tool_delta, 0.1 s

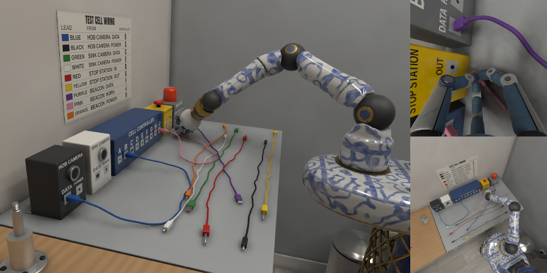R -88 418 1301, -51 67 55, 46 74 -49, 3, tips 0 -7 142, 10 1 144, -11 1 144. Base. Camera 433, 2 32 95, 100 -7 0

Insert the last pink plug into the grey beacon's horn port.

R500497496499500500523t500519487i467486472m533487472 B500500500
